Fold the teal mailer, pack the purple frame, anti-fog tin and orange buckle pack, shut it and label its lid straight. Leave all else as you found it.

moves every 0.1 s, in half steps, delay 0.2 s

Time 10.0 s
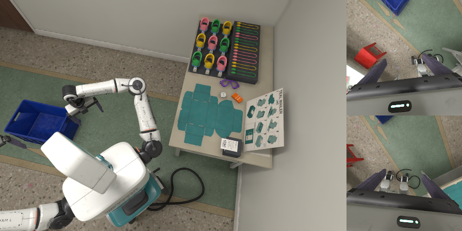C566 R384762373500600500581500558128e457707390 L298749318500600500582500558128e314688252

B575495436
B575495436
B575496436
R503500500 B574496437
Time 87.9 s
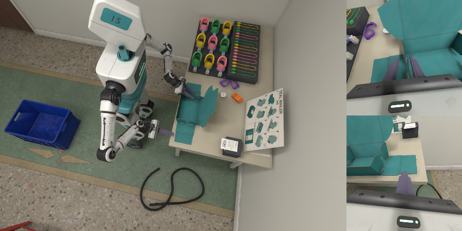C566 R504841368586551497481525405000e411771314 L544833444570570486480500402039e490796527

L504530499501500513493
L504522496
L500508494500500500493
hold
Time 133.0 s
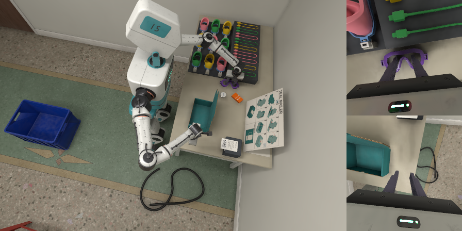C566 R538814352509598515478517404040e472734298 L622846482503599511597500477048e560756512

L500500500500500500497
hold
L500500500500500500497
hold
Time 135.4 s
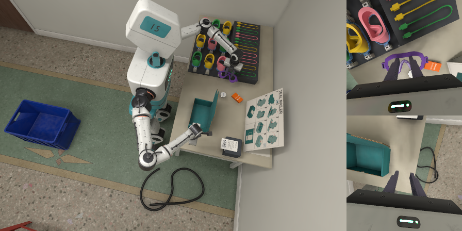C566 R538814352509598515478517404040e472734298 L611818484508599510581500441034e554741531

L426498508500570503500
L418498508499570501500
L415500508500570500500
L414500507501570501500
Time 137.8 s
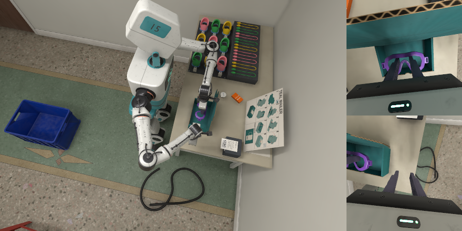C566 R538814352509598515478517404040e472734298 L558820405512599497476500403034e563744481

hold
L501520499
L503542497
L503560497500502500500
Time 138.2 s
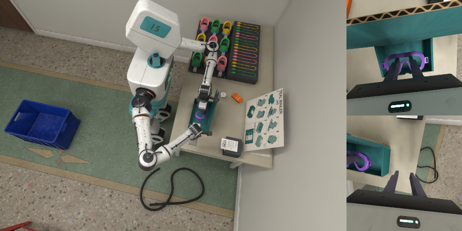C566 R538814352509598515478517404040e472734298 L558822405512599497476500403034e563745481

L506568497
L504568499
L504562499e493530490
L501546499e494520492
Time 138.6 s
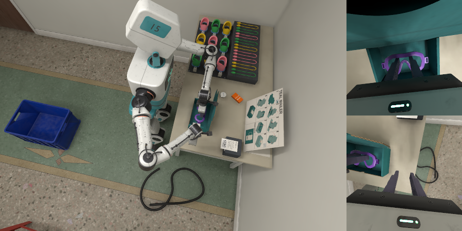C566 R538814352509598515478517404040e472734298 L559836405512599497475500403034e562753479

L501530499e497510497
L503520500e499506499
L501514499500500500520e497510497
Le499506499
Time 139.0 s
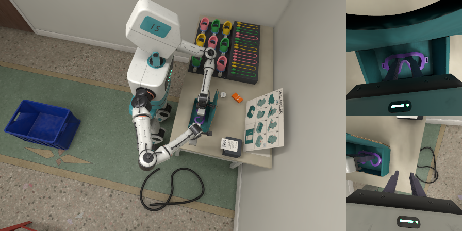C566 R538814352509598515478517404040e472734298 L559844404512599497475500403034e561756478

hold
hold
hold
hold
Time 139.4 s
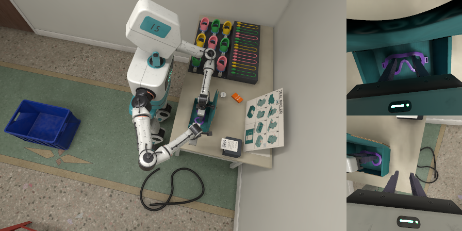C566 R538814352509598515478517404040e472734298 L559845404512599497475500403054e561757478

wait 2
L499484501
L499464501
L497438500
L496418504
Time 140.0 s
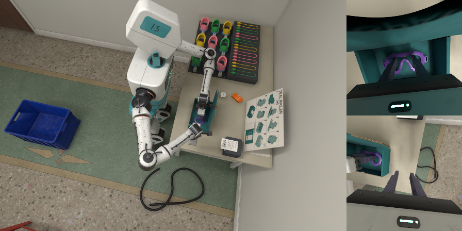C566 R538814352509598515478517404040e472734298 L559841405512599497475500403054e562755479

L497412528
L503422557e511452559
L511450585e507462583
L517480608e498480606
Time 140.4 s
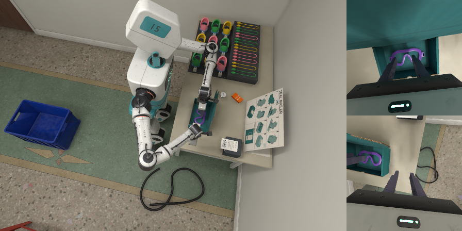C566 R538814352509598515478517404040e472734298 L559823411512599497475500403054e564746486

L518494617e488488616
L517494619
L518494617
L520494616
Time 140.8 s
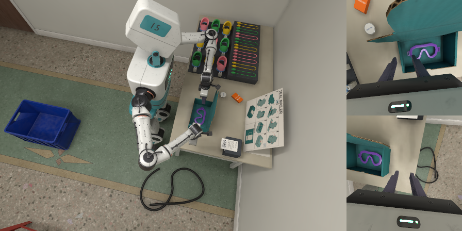C566 R538814352509598515478517404040e472733298 L563820435512599496475499403054e562742512

L521494617
L528494610501500501510
L561494575
Re501500501 L596496537503500500521e494490508
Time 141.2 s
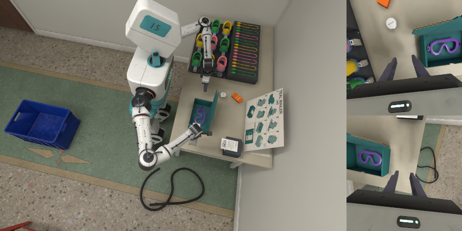C566 R538814352509598515478517404040e472734298 L568818460512599496475499403054e550741537

L615500507e520492475
L616502492501500499508e531498455
L610512478
L598526468
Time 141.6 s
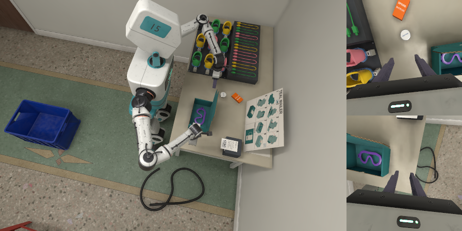C566 R538814352509598515478517404040e472734298 L591818464511599497475500403082e552740534

L564536462
L531536463
L511526477
L504512490
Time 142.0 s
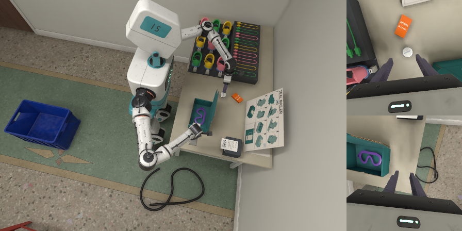C566 R538814352509598515478517404040e472734298 L605824457511599497475500403082e558744522

hold
hold
hold
L500522497
L500544494
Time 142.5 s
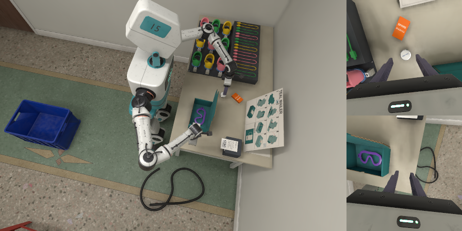C566 R538814352509598515478517404040e472734298 L606826456512599497475500403082e559745520

L500558492
L501560493e504522482
L501552496
L503540497
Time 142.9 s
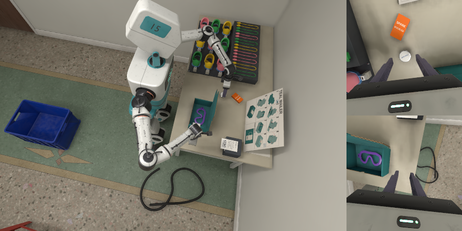C566 R538814352509598515478517404040e472734298 L606836454512599497475500403082e559750517

L500530500
L501520501
L501510501
hold
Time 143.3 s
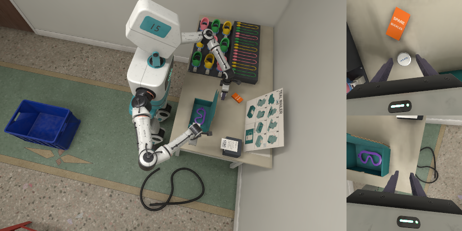C566 R538814352509598515478517404040e472734298 L606844454512599497475500403082e559753516

hold
L500500500500500500497
hold
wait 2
L500500497500500500497
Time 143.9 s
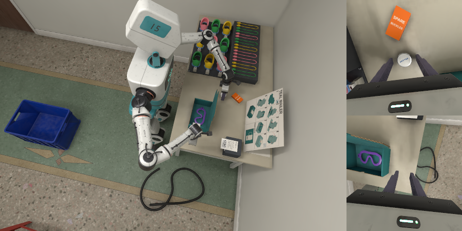C566 R538814352509598515478517404040e472734298 L606845454512599497475500403082e559753516

hold
L500500500500500500497
hold
L500500500500500500497
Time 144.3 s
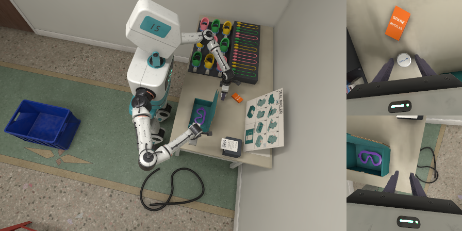C566 R538814352509598515478517404040e472734298 L606845454512599497475500403073e559753515

hold
L500500500500500500497
hold
L500500500500500500497
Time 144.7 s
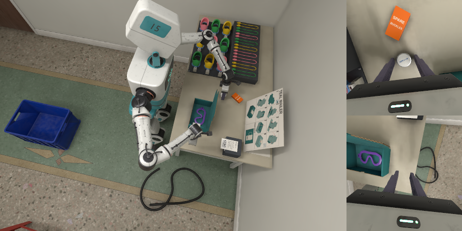C566 R538814352509598515478517404040e472734298 L606845454512599497475500403067e559753515

hold
L500500500500500500497
hold
L500500500500500500497
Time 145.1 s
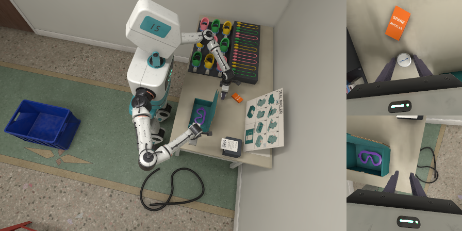C566 R538814352509598515478517404040e472734298 L606845454512599497475500403061e559753515

hold
L500500500500500500497
hold
L500500500500500500497
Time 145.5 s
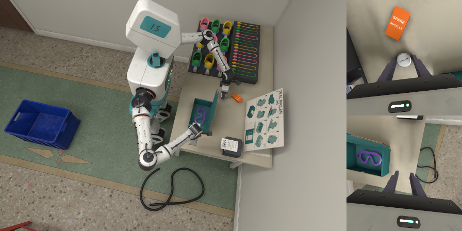C566 R538814352509598515478517404040e472734298 L606845454512599497475500403055e559753515

hold
L500500500500500500497
hold
L500500500500500500497
hold
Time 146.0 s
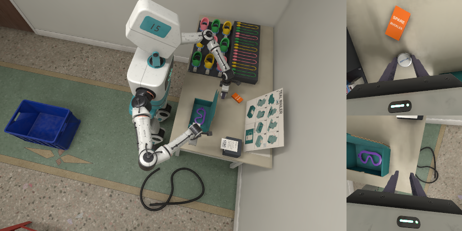C566 R538814352509598515478517404040e472734298 L606845454512599497475500403051e559753515

hold
L499470501
L496436501
L484410504
L470400513e491446537
L472410537
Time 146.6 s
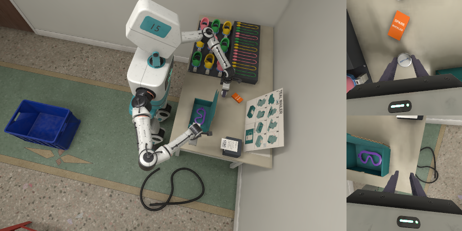C566 R538814352509598515478517404040e472734298 L605833454512599497475500403051e559748519

L472432557
L441464545
L404488525
L384500514
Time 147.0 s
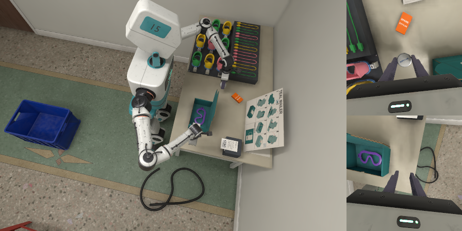C566 R538814352509598515478517404040e472734298 L596818463513599497475500403051e553740532

L384502505e476496535
L398504477
L418504443
L445506411
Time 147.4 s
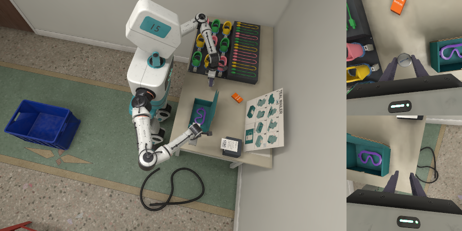C566 R538814352510598515478517404040e472734298 L572818463513599497475500403051e549740538

L468506391500500503500
L478506384e553502383
L478506384
L479506385
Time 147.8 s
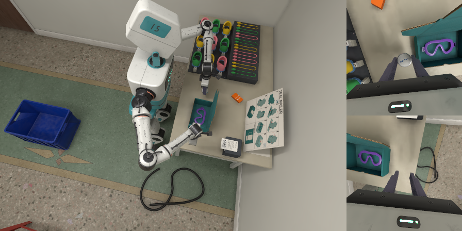C566 R538814352509598515478517404040e472734298 L563819442512599497475500403051e560741517

L480506390
L483504412
L487502439
L494500466
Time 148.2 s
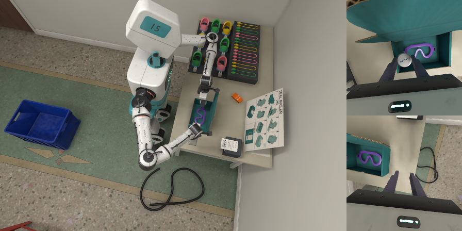C566 R538814352509598515478517404040e472734298 L559820419511599498475501403051e564744494

L499500487
L500500497
hold
hold
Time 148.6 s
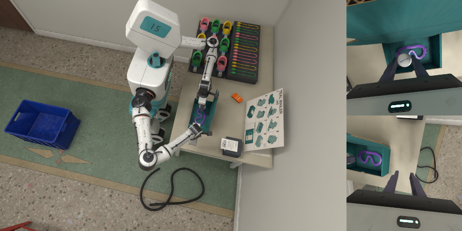C566 R538814352509598515478517404040e472734298 L558820414512599497475500403051e564744489

L501522501e500502500
L503546503
L504564501500498500500
L503572500
L503558500
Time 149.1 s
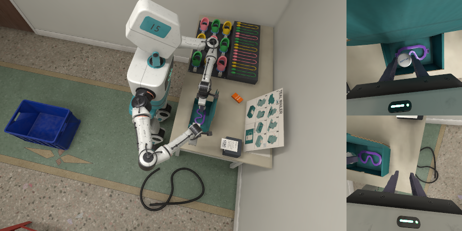C566 R538814352509598515478517404040e472734298 L558827414512599497475500403051e564748489

L503536500
L500522500
L500516500500500500515
hold
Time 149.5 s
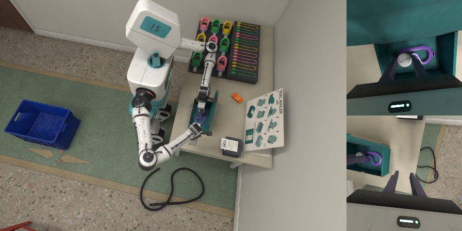C566 R538814352509598515478517404040e472734298 L559838414512599497476500403051e563754488

L500502500
hold
hold
hold
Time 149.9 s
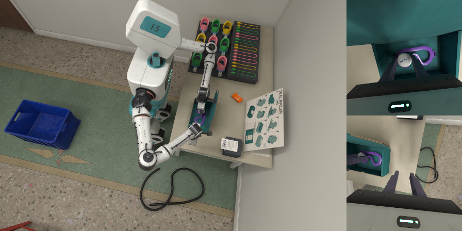C566 R538814352509598515478517404040e472734298 L559840414511599497476500403064e563754488

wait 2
L500484500
L499464501
L496438501
L497420508e507450516
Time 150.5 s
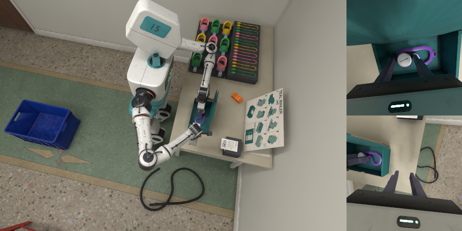C566 R538814352509598515478517404040e472734298 L559837414512599497476500403066e563752489

L504430544500502500500
L513452583500504500500
L517474608499504499500
L518488615499504499500
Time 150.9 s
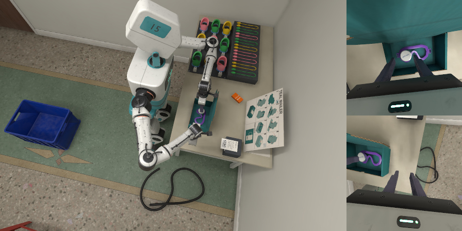C566 R538814352509598515478517404040e472734298 L559822421512599497475500403066e564744499

L520492616500506500500e463484622
L521492617501506499500
L522494616501506499500
L531494608501508499504
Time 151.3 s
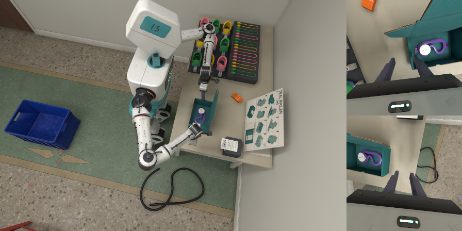C566 R538814352510598515478517404040e472734298 L563819446513599495471499404066e556741527

L563494575500518497500
L596496537497530494509
L616500509497536492500e503494500
L620502493496538490503
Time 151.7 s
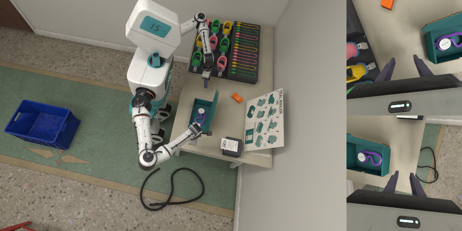C566 R538814352510598515478517404040e472734298 L574818465514599492460498408075e545740543

L619500483496538490500
L617500479497534492500
L617502468497528492500
L615506456497522492500e545510424
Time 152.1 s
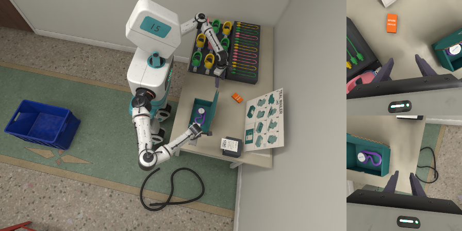C566 R538814352510598515478517404040e472734298 L600818464517597484437498423078e551741536

Re501506501 L608518455499516496500e545514410
L599530455499512496500e541524403
L575538465e527528419
L548532475
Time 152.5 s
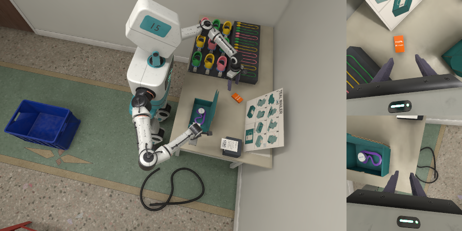C566 R538814352509598515478517404040e472734298 L624820455517596480425499433078e560745517

L524522487
L511508492
L503504497
hold
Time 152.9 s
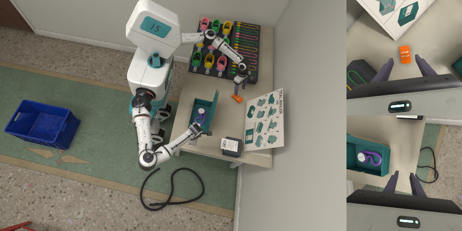C566 R538814352509598515478517404040e472734298 L634826451517596479424499435078e562748508

hold
hold
hold
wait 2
L499522496
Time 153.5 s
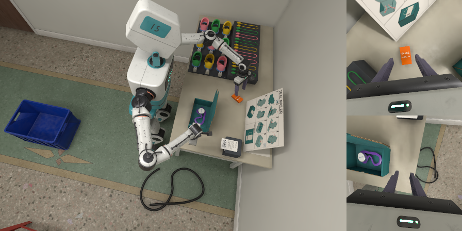C566 R538814352509598515478517404040e472734298 L634826451518596479424500434078e562748508

L497544492
L499558490
L501558490
L503550492
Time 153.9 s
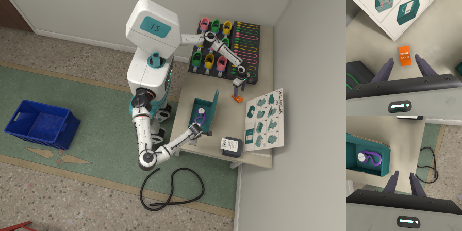C566 R538814352509598515478517404040e472734298 L633834449518596479424500434078e562752506

L504538493
L504528496
L503520497
L501512499
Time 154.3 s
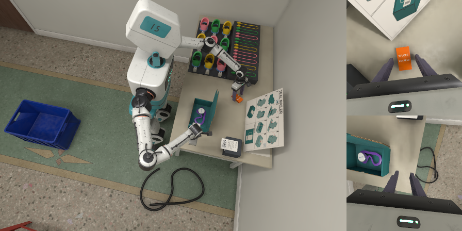C566 R538814352509598515478517404040e472734298 L634843448518596479424500434078e562758501

hold
hold
L500498500500500500497
hold
hold
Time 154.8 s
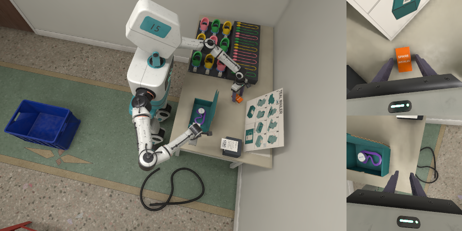C566 R538814352509598515478517404040e472734298 L634845448518596479424500434078e562759500

hold
L500500500500500500497
hold
L500500500500500500497
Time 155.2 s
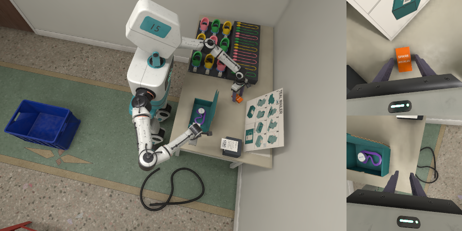C566 R538814352509598515478517404040e472734298 L634845448518596479424500434072e562758500

hold
L500500500500500500497
hold
L500500500500500500497
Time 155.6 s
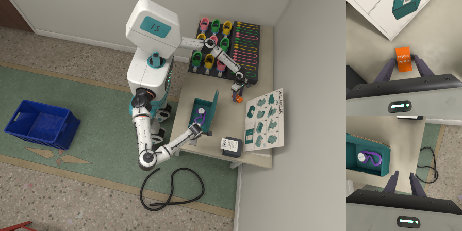C566 R538814352509598515478517404040e472734298 L634845448518596479424500434066e562758500

hold
L500500500500500500497
hold
L500500500500500500497
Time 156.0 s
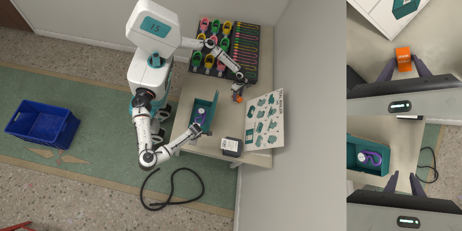C566 R538814352509598515478517404040e472734298 L634845448518596479424500434060e562758500

hold
L500500500500500500497
hold
L500500500500500500497
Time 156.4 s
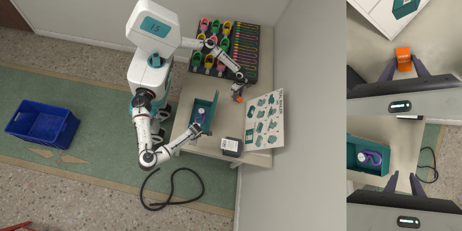C566 R538814352509598515478517404040e472734298 L634845448518596479424500434054e562758500

hold
L500500500500500500497
hold
L500500500500500500497
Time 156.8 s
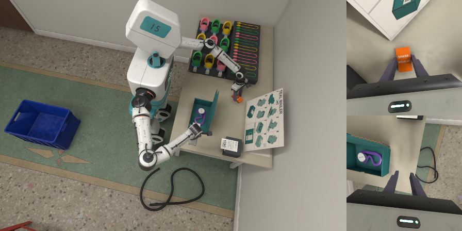C566 R538814352509598515478517404040e472734298 L634845448518596479424500434048e562758500

hold
L500500500500500500497
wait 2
L497470500
L494436500e504458527
L483408506e503442545
L463400511e494440565
